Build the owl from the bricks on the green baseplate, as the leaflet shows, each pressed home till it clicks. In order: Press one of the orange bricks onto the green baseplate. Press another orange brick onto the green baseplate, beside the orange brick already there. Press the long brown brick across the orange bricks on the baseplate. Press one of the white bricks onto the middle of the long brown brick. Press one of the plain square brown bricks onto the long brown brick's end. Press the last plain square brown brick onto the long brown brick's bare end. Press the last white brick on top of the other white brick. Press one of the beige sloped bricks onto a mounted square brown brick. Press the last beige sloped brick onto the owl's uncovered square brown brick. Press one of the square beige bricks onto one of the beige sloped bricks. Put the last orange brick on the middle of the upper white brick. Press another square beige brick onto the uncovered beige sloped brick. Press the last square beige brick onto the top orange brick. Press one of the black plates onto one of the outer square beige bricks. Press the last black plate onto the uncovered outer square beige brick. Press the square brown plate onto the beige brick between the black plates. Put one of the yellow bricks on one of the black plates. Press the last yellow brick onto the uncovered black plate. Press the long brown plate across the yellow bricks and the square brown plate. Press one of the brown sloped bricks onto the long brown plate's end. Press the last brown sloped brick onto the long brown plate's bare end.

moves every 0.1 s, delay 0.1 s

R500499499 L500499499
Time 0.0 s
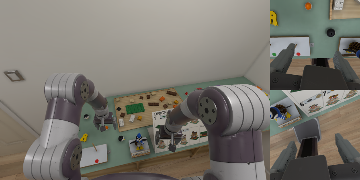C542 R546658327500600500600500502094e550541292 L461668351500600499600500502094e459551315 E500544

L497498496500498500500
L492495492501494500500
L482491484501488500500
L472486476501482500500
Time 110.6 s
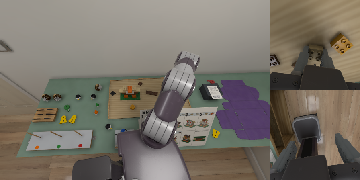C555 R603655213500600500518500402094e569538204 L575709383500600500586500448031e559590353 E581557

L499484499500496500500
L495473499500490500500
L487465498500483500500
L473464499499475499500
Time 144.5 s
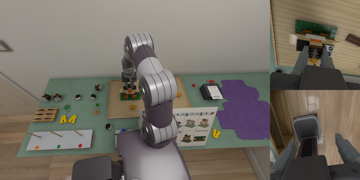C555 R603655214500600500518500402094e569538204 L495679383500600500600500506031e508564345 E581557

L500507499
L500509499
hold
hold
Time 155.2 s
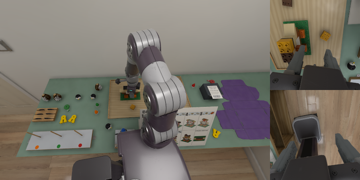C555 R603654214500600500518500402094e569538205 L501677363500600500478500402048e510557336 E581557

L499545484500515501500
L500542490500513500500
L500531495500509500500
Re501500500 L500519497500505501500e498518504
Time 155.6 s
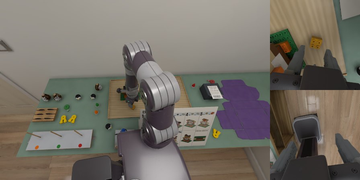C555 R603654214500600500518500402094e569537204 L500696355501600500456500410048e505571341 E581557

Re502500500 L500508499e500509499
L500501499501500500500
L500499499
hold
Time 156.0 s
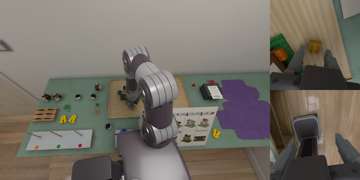C555 R603654214500600500518500402094e570537204 L500701355500600500452500412048e505576342 E581557

hold
L501506500
L501513500
L501514500
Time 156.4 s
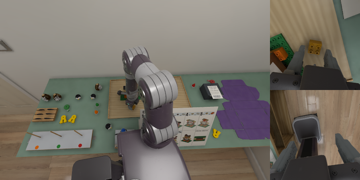C555 R603654214500600500518500402094e570537204 L500702355500600500452500412048e505577342 E581557

L500510500500500500496
L500506499
L500503499
hold
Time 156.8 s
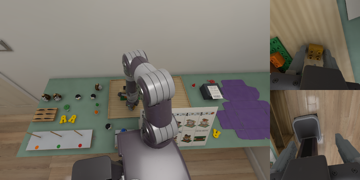C555 R603654214500600500518500402094e570537204 L500708355500600500452500412044e504581344 E581557

hold
L500499499500500500477
hold
hold
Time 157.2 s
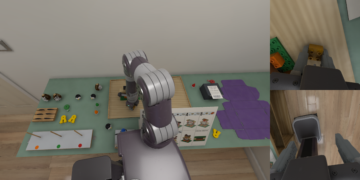C555 R603654214500600500518500402094e570537204 L500708355500600500452500412031e504582344 E581557

hold
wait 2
Re501500500 L501491499e505494490
L501481500500498500500e506485486
L499467501500494500500
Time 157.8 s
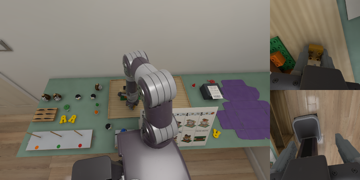C555 R603654213500600500518500402094e570537204 L500704355500600500453500412031e506579341 E581557

L498456503500490500500
L495449508500487500500
L491446515499484500500
L487451524499482499500
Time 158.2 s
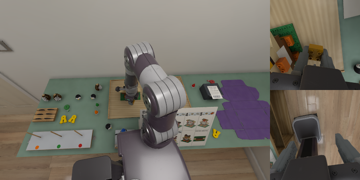C555 R603655214500600500518500402094e570537205 L498684359500600501470501405031e508563334 E581557

L482458532499482499500
L478471541500482499500
L476484544500483500500
L479500537500487500500
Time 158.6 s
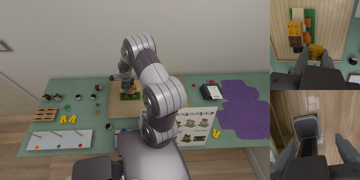C555 R603655214500600500518500402094e570537205 L489672375500600500496500400031e506560336 E581557

L485511526501491500500
L493516513501494501500
L498515503501497501500
L500509499
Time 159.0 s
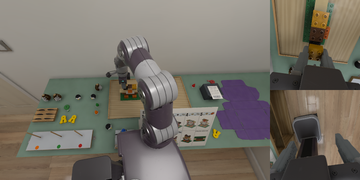C555 R603655213500600500518500402094e571537204 L485678382500600500505500400031e503566342 E581557

hold
hold
hold
L504503501
L506507503500499500500
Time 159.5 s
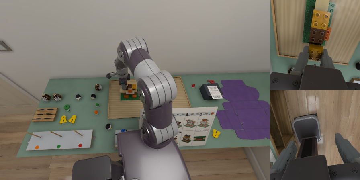C555 R603655214500600500518500402094e570537204 L485679382500600500505500400031e503567343 E581557

L505506502
L503502499
L502500496
L501501495
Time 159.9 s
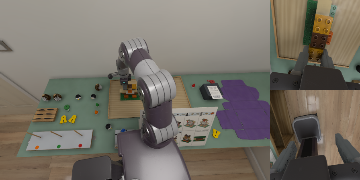C555 R603655214500600500518500402094e570537204 L487680383500600500506500400031e504568343 E581557

L501503496
L500505499
L500507499
L500508499
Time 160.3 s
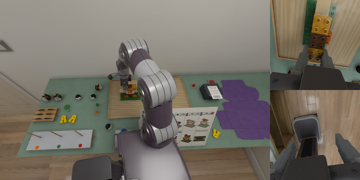C555 R603655214500600500518500402094e570537205 L487681383500600500506501400031e503569344 E581557

L500507499
hold
hold
L500504499
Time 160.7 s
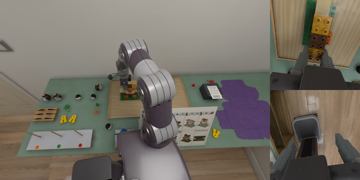C555 R603655214500600500518500402094e570537205 L486682384500600500506500400031e503569345 E581557

L501501499500500500513
L501500499
hold
hold
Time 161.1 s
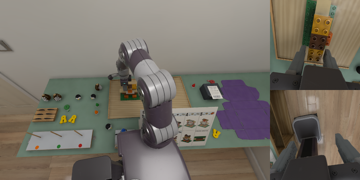C555 R603655213500600500518500402094e570537204 L487682383500600500506500400044e504569343 E581557

L500497499
L500491499
L502484499
L512476500500501500500
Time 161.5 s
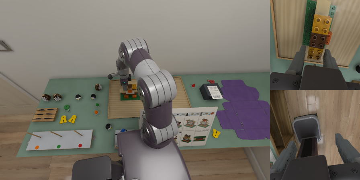C555 R603655213500600500518500402094e570537204 L487680383500600500506500400044e504568343 E581557

L526472502500503500504
L541478503500504500500
L552488504500505500500
L558499504499505499500
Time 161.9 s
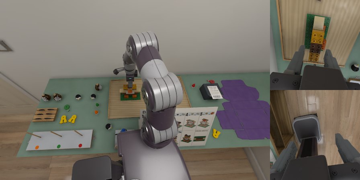C555 R603655214500600500518500402094e570537205 L502670385499600501501501400048e514560340 E581557

L558508504499506499500
L555518504500506499500
L552526503500506499500
L545535503500506499500
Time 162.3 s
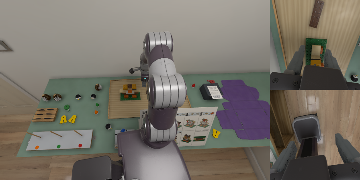C555 R603655214500600500518500402094e570537204 L525677387499600500493500400048e526564345 E581557

L538542502501505499500
L527546502501504499500
L517546501501504499500
L508536499501503499500
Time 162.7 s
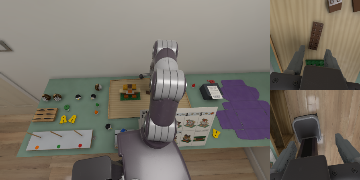C555 R603655214500600500518500402094e570537204 L537693388499600499487499401048e532574351 E581557

L503523498
L501511499
hold
L499499499500501500500
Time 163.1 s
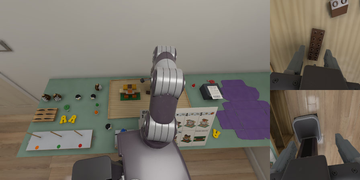C555 R603655213500600500518500402094e570537204 L538702388500600500485500401048e534583354 E581557

hold
hold
L500509499
L501517499
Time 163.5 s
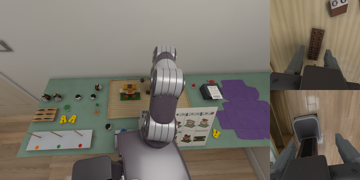C555 R603655214500600500518500402094e570537204 L538703388500600500484500401048e534585355 E581557

L501518499
L500513499501500500496
L500508499
L500503499
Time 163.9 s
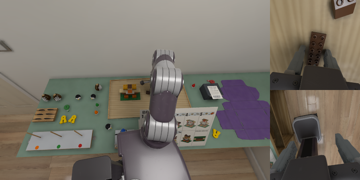C555 R603655213500600500518500402094e570537204 L538710388500600500484500401044e534589356 E581557

L499500499500500500500
hold
hold
L500499500500500500477
hold
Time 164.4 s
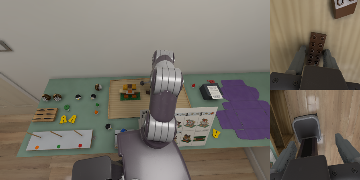C555 R603655213500600500518500402094e570537204 L538710388500600500484500401044e534590356 E581557

L500499499
hold
hold
hold
L499492499
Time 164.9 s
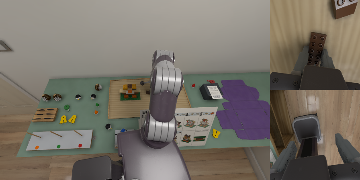C555 R603655213500600500518500402094e570537204 L538710388500600500484500401031e534590356 E581557

L499484499500499500500
L498471499500498500500
L496459499500497500500e496469486
L491451498500496500500
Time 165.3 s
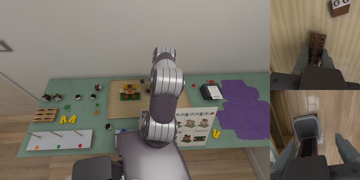C555 R603655213500600500518500402094e570537204 L538701388500600501486501401031e534585354 E581557

L485450497499496500500
L477451497499495500500
L470455496499494500500
L462463495499494500500
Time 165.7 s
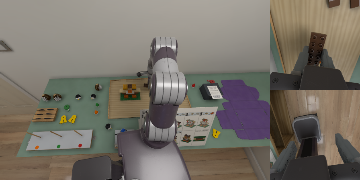C555 R603655214500600500518500402094e570537205 L530681387500600501493501400031e529569347 E581557

L455470494499494500500
L449480494500494501500
L447491494500495501500
L449501494500496501500
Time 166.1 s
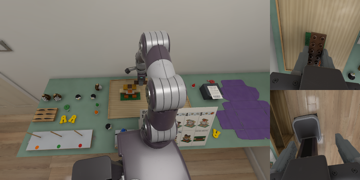C555 R603655214500600500518500402094e570537205 L512670385501600501501501400031e520560341 E581557

L455509495500496501500
L470512497
L484512497500499501500
L493507498500499501500
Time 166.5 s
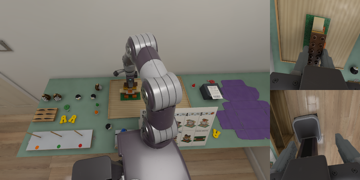C555 R603655214500600500518500402094e571537204 L496675383501600500506500400031e509563341 E581557

hold
hold
hold
L499503500
L499506500
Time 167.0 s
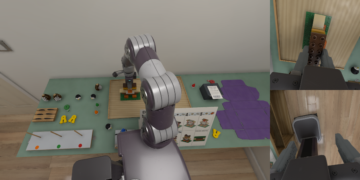C555 R603655214500600500518500402094e570537205 L495675383500600500506500400031e509564342 E581557

L501505499
L503501499
L502500500
L499500501
